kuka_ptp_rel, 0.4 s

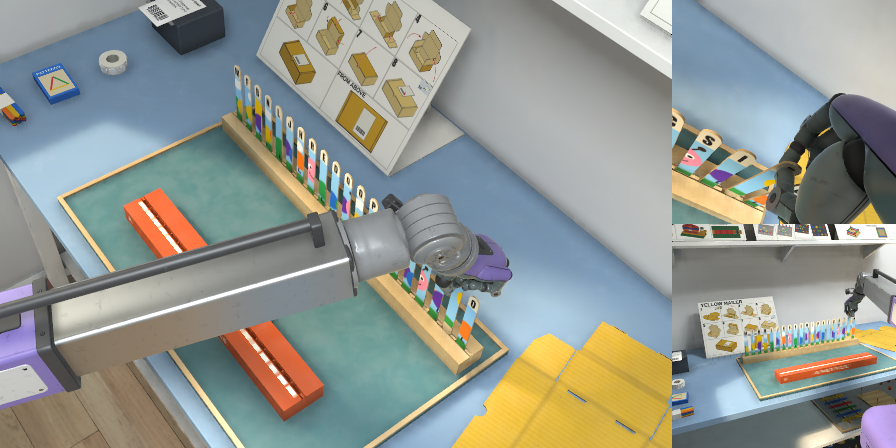R joints 7 98 305 10 -66 -16, 918 -57 160, -7 1 -100, 99 14 -6, 0, tips 18 40 103, 20 51 102, 7 33 80, -8 29 72, -17 31 63. Torso joints 523. Base. Camera 464 -601 1101, 27 58 -77, 92 -38 4

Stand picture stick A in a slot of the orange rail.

PTP_REL {A1 -0.61, A2 2.27, A3 -43.6, A4 -0.51, A5 -2.13, A6 1.06}
SET_middle({middle_x 0.1, middle_y -1.1, middle_z -5.1})
SET_ring({ring_x 0.3, ring_y -1.1, ring_z -5.2})
SET_little({little_x -0.7, little_y -0.3, little_z -3.9})
